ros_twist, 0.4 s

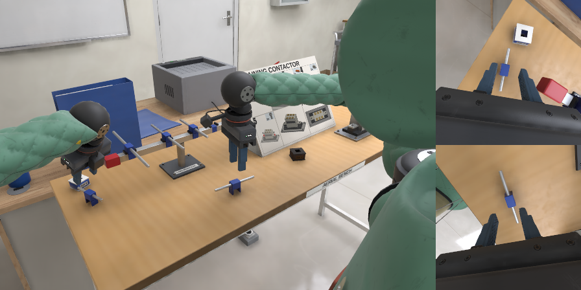R 526 -318 105, 0 0 -100, 89 -46 0, 40. L 821 -35 98, 47 -4 -88, 7 -99 8, 40. Base. Camera 103 304 560, 55 -69 -47, -79 -61 -2

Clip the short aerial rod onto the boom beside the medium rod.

right_twist: {linear: {x: 0.010, y: 0.001, z: -0.023}, angular: {x: 0.01, y: 0.00, z: 0.19}}
right_gripper: {position: 0.040}
left_twist: {linear: {x: -0.002, y: 0.000, z: -0.002}, angular: {x: 0.00, y: 0.00, z: 0.00}}
left_gripper: {position: 0.040}
cmd_vel: {linear: {x: 0.000, y: 0.000}, angular: {z: 0.000}}
